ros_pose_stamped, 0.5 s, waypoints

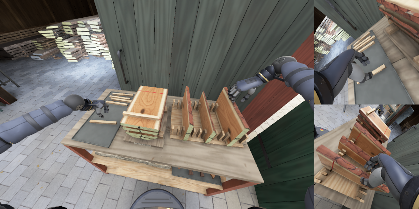R 573 -461 1092, -1 -9 -100, 12 99 -9, 34, tips 15 22 124, 21 71 125, 4 71 125, -13 72 122, -27 74 109. L 566 341 979, -1 0 -100, -99 11 1, 28, tips 15 -25 124, 24 -68 125, 6 -68 126, -10 -40 66, -21 -39 59. Base. Head 0 45. Camera 131 0 1498, 71 0 -71, 0 -100 0
right_pose: {position: {x: 0.5735, y: -0.4610, z: 1.0924}, orientation: {x: -0.062, y: -0.997, z: 0.043, w: 0.001}}
right_gripper: {position: 0.0342}
right_thumb: {thumb_x: 0.0149, thumb_y: 0.0221, thumb_z: 0.1244}
right_index: {index_x: 0.0209, index_y: 0.0712, index_z: 0.1255}
right_middle: {middle_x: 0.0040, middle_y: 0.0714, middle_z: 0.1253}
right_ring: {ring_x: -0.0126, ring_y: 0.0719, ring_z: 0.1217}
right_little: {little_x: -0.0274, little_y: 0.0741, little_z: 0.1089}
left_pose: {position: {x: 0.5657, y: 0.3405, z: 0.9791}, orientation: {x: 0.668, y: -0.744, z: -0.004, w: 0.003}}
left_gripper: {position: 0.0279}
left_thumb: {thumb_x: 0.0150, thumb_y: -0.0253, thumb_z: 0.1242}
left_index: {index_x: 0.0241, index_y: -0.0681, index_z: 0.1254}
left_middle: {middle_x: 0.0065, middle_y: -0.0683, middle_z: 0.1256}
left_ring: {ring_x: -0.0095, ring_y: -0.0405, ring_z: 0.0663}
left_little: {little_x: -0.0214, little_y: -0.0394, little_z: 0.0594}
base: {forward: 0.0000, left: 0.0000, turn_left: 0.000}
head: {pan: 0.001, tilt: 0.786}

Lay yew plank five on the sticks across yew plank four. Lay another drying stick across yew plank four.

right_pose: {position: {x: 0.5736, y: -0.4610, z: 1.0923}, orientation: {x: -0.062, y: -0.997, z: 0.043, w: 0.001}}
right_gripper: {position: 0.0339}
right_thumb: {thumb_x: 0.0145, thumb_y: 0.0222, thumb_z: 0.1241}
right_index: {index_x: 0.0209, index_y: 0.0718, index_z: 0.1256}
right_middle: {middle_x: 0.0040, middle_y: 0.0711, middle_z: 0.1248}
right_ring: {ring_x: -0.0126, ring_y: 0.0720, ring_z: 0.1217}
right_little: {little_x: -0.0275, little_y: 0.0742, little_z: 0.1089}
left_pose: {position: {x: 0.5848, y: 0.4017, z: 0.8932}, orientation: {x: 0.678, y: -0.735, z: 0.000, w: 0.002}}
left_gripper: {position: 0.0281}
left_thumb: {thumb_x: 0.0150, thumb_y: -0.0254, thumb_z: 0.1242}
left_index: {index_x: 0.0241, index_y: -0.0682, index_z: 0.1253}
left_middle: {middle_x: 0.0064, middle_y: -0.0690, middle_z: 0.1255}
left_ring: {ring_x: -0.0096, ring_y: -0.0405, ring_z: 0.0665}
left_little: {little_x: -0.0212, little_y: -0.0394, little_z: 0.0587}
